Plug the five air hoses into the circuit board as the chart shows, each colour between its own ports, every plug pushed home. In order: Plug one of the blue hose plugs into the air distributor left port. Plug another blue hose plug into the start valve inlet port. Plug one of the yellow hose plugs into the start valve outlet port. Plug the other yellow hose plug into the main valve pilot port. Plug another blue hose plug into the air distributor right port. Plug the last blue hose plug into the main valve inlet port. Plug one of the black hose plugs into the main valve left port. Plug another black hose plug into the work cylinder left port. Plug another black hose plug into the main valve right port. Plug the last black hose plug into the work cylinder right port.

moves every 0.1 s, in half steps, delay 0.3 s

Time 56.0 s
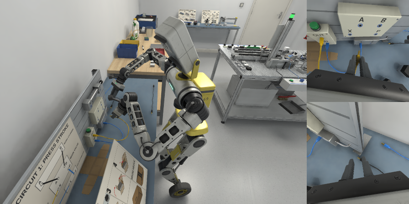C539 R424681491453579461436500577023e500620561 L441667421441579514524500597012e500656354

L461512494500488503500e488486505
L476506497e494494505
hold
L500500500501500502500
hold
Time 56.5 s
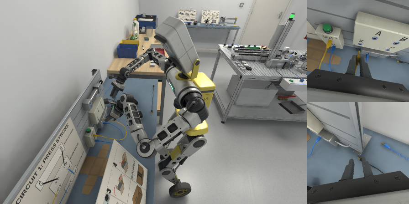C539 R424681491453579461436500577023e500620561 L432670418435576503505501600012e497652355

hold
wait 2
L489500502
L476500503500498500500
L470500502
L473498502
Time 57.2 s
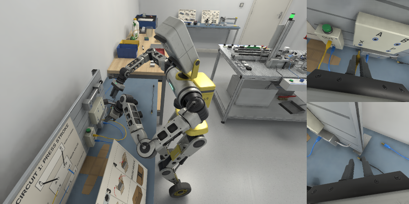C539 R424681491453579461436500577023e499620561 L431670418435576503505500600012e497652355

L474498501
L477498501
L474500501500500503500
L473500502
L473502502501500507500
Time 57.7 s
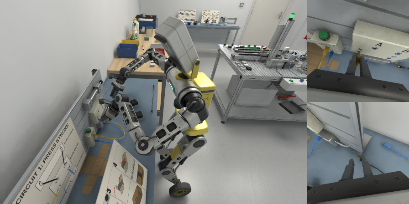C539 R424681490453579461436500577023e499620561 L425670418435576502504500600012e495650358

R497504500500500500500 L470504502
R497502500 L474504501502500509500
L473504502
L473506502
L474506501
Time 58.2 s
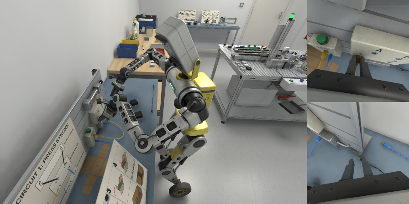C539 R425681490453579461436500577023e500620561 L422670418435576502504500600012e495650359

L484504500501500504500
L494502500500500500500
L497502500
hold
hold
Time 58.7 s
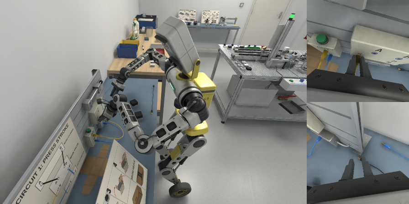C539 R424681491453579461436500577023e499620561 L422670418434576502504500600012e495650359

R500502500500500500508 L496502501501500502512
hold
hold
hold
R498500504500498500500 L503496500
R485500519500494500500 L513480499
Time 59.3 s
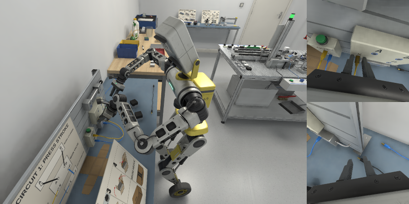C539 R424681490453579461436500577031e499620561 L422670418434575502504500600024e495650359

R469502538500488500500 L523460499
R451504559498484501500 L536442493
R438504575497484503500 L547434481499500498500e496462471
R433508585495484504500 L550460451497496497500e512464444
R435516586494484505500 L549494423499492496500e535486430
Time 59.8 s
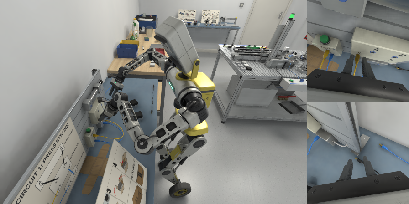C539 R419682496456579458431500572031e499620561 L425664418434575503504500600024e494648357

R435530565495484507500 L545524408499488496500
R439542537497488505500 L538538406499484498500
R454546508 L531544414499480496500
R471538491500498503500 L529542427502478493500
R485522489 L524532445502480493500
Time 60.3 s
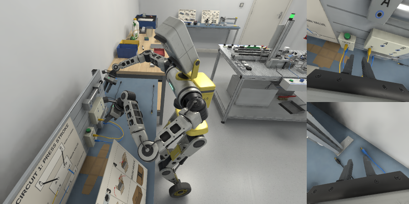C539 R401686516460575448421500562031e490626555 L438660401435576497497501600024e504645340

R496508495500500500500 L517524461500486494500
L509514479500492497500
L502504493
hold
hold
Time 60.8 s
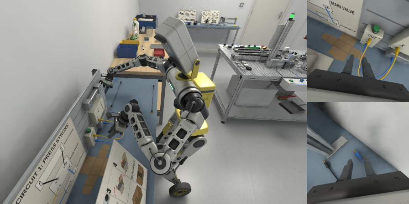C539 R396693515460574446420500560031e486629551 L445669385440579488481500598024e513648333

R487518485503500500500
R475538471
R475544469
R482536476
R487526482
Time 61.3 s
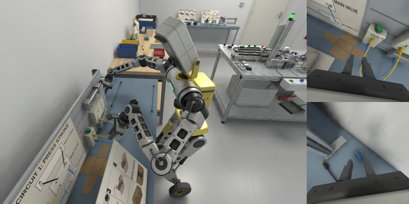C539 R393697512460575447420500560031e483631547 L445669385440579488480500598024e513648333

R489518488
R495508494
R499502498
hold
hold
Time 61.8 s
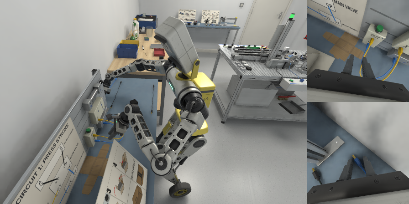C539 R390704507460575447420500560031e478635542 L445669385440579488480500598024e513648333

R500500500500500500469
hold
hold
hold
hold
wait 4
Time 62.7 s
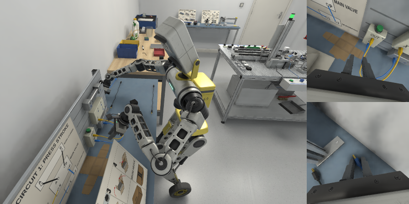C539 R390703508460575447420499560011e479635542 L445669385440579488480500598024e513648333

hold
hold
hold
hold
hold
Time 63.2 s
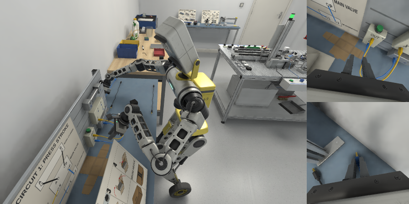C539 R390703508460575447420500560011e479635542 L445669385440579488480500598024e513648333

hold
hold
hold
R502480496502502499500
R506456492502504499500
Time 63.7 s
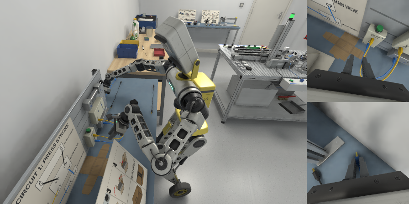C539 R390703508460575447420500560011e479635542 L445669385440579488480500598024e513648333

R518434481502510499500e520442535
R533428471502518499500e530434543
R549436465503524497500
R563450463502528496500
R577462467500528497500
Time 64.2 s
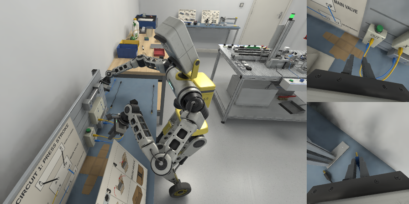C539 R394691504456576452425499566011e483625549 L445669385440579488480500598024e513648333

R591472474499528498500
R600484474499528498500
R598494470499528498500
R584502453500528500500
R570510434502528499500
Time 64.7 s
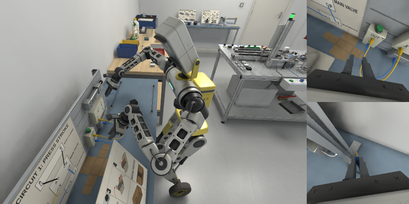C539 R416681496447577465445499583011e497616560 L445669385440579488480500598024e513648333

R555514417499530498500
R543514409498530501500e412508439
R533514407498530501500e399508418
R529514406498532501500e397518397
R522516407498532501500e406530380
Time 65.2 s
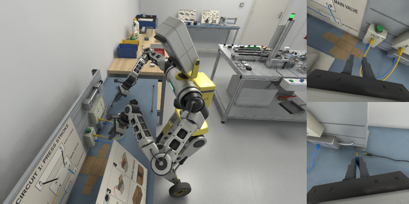C539 R434684478439577481469499595011e488618554 L445669385440579488480500598024e513648333

R516518409500534503500e419536371
R503520418500532503500e440534377
R488520428500528503500e461530391
R472518453500520503500
R466516476498510501500
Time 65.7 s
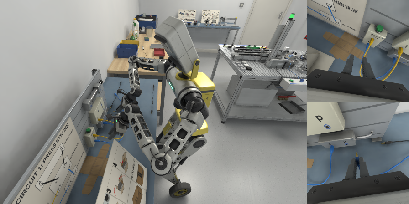C539 R439688453434576500498499600011e465626522 L445669385440579488480500598024e513648333

R475508493
hold
R498500501
hold
hold
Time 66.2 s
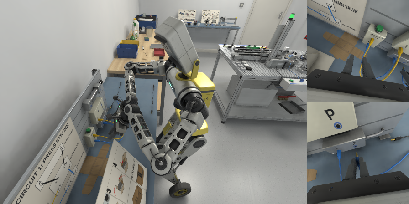C539 R433691446434575506508500600011e462629512 L445669385440579488480500598024e513648333

hold
hold
R487498503
R474496504
R471496504
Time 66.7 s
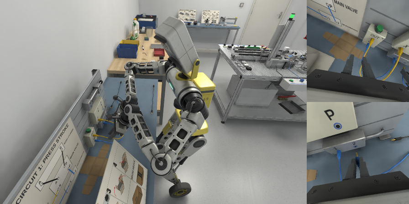C539 R433691446434575505508500600011e462629512 L445669385440579488480500598024e513648333

R473498502
R474498501
R476498503
R471496504500502503500
R470498505
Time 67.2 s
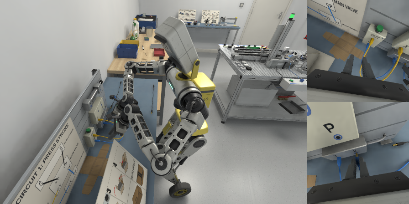C539 R427691447434575505508500600011e462628513 L445669385440579488480500598024e513648333

R471500504502502509500
R467502505501502510500
R467502505499502511500
R470500505
R477500504
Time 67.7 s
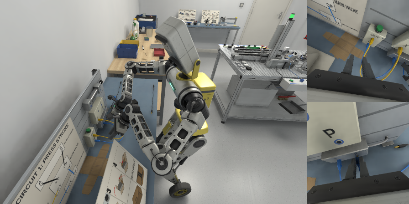C539 R424692447434575505507499600011e463629513 L445669385440579488480500598024e513648333

hold
R487498503500502503500e499492498
R498496504500502500500
R500496503
R500496503
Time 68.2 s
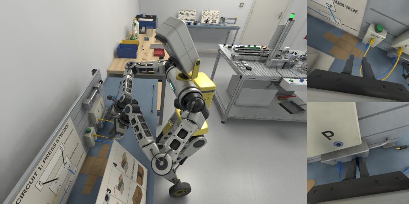C539 R423692447434575505507500600011e462628513 L445669385440579488480500598024e513648333

hold
hold
R500496503501502502513
hold
hold
hold
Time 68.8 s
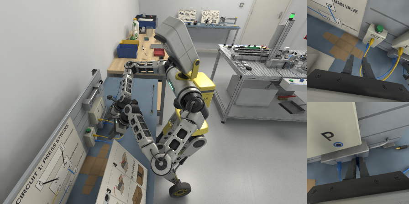C539 R423691447434575505508500600024e462628513 L444669385440579488480500598024e513648333

R507488499
R518466500
R526450515500508500500
R530448540499522498500
R525464568499536498500
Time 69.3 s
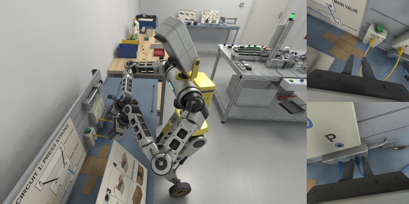C539 R425688447433574506508500600024e462626513 L445669385440579488480500598024e513648333

R515486590499544498500e513494539
R508506604499548498500e518502548
R504516611499546498500e524504558
R501520613499544498500e530506562
R497518612498544501500e532506557
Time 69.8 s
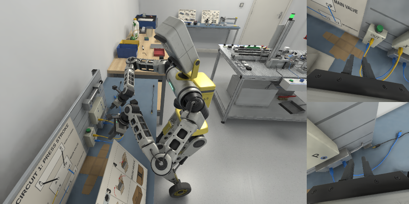C539 R431680467439575526540501592024e465624523 L445669385440579488480500598024e513648333

R495516610501546502500e529504549
R496512605504546502500
R493514596506544500500
R490526589504538499500
R487534573503526500500
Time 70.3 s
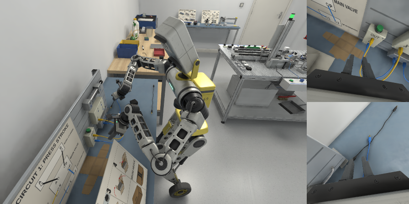C539 R430685497455575548574502567024e473625537 L445669385440579488480500598024e513648333

R485534550501512502500
R488526529500504500500
hold
R498502501
hold
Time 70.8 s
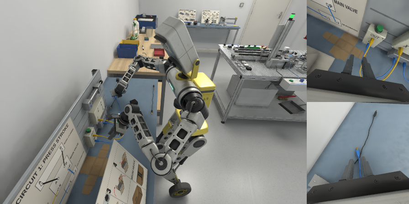C539 R426693514466574558586500550024e477628542 L445669385440579488480500598024e513648333

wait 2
R509480486497492497500
R514462477495488497500
R508472485495494497500
R498496501495504497500
R489520515
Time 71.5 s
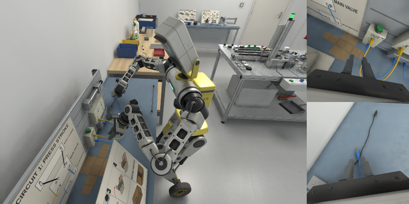C539 R427690512465575556584500554024e478626543 L444669385440579488480500598024e513648333

R487532522
R493524517
R497508505500502500500
hold
R500500500500500500500
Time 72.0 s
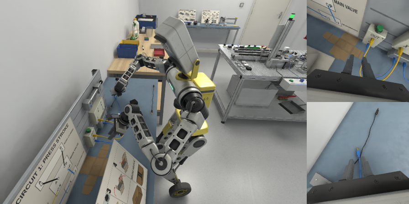C539 R426692514466577554585500553024e479627544 L445669385440579488480500598024e513648333

R500500500
hold
hold
hold
R507480483499492498500e498484501
R512462471499488498500
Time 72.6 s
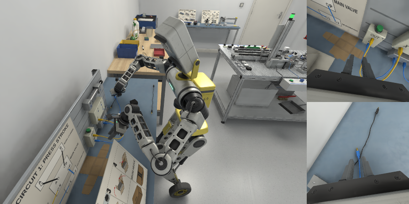C539 R426693514467577554585500552024e479627544 L445669385440579488480500598024e513648333

R510472484500498500500
R503500503500508500500
R493522517500508500500
R487532522
R490522516
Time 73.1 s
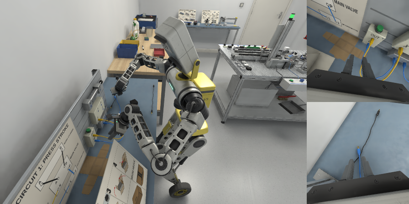C539 R428688511466578553584500554024e478625544 L445669385440579488480500598024e513648333

hold
hold
hold
hold
R507478486
R513460475
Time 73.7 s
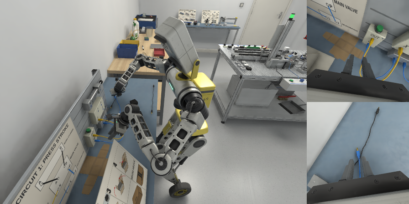C539 R426692514467578553585500553024e478626544 L445669385440579488480500598024e513648333

R511474482500502500500
R503502500
R495526515
R488534523
R490522516
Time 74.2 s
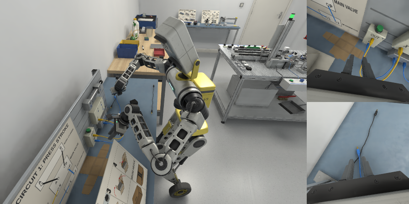C539 R428688511467578554585500552024e478625543 L445669385440579488480500598024e513648333

hold
hold
R506476489499498498500
R511456480496498498500
R507470486496500498500
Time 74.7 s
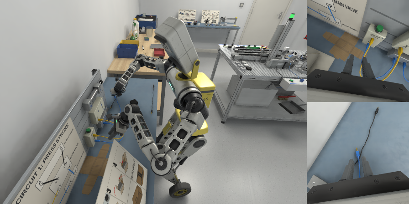C539 R426693515467578554585500552024e479627544 L445669385440579488480500598024e513648333

R498500501497500497500
R490524516
R487534522
R490524516
hold
